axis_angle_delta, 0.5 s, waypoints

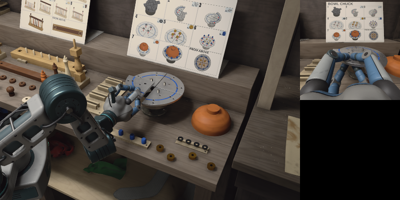R 509 160 132, 69 72 2, 51 -48 -71, 9, tips 0 -14 156, 14 0 157, 0 14 157, -14 0 157. Base. Camera 306 -744 786, 22 77 -60, 96 -28 0

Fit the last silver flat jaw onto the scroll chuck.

position: 0.0 0.0 -1.4; rotation: 0.79 -0.16 -0.60 0.2; gripper: 0.1; thumb: 0.0 2.2 -1.4; index: -3.4 0.0 -2.5; middle: 0.0 -3.5 -2.6; ring: 3.3 0.0 -2.5
base: 0.0 0.0 0.0
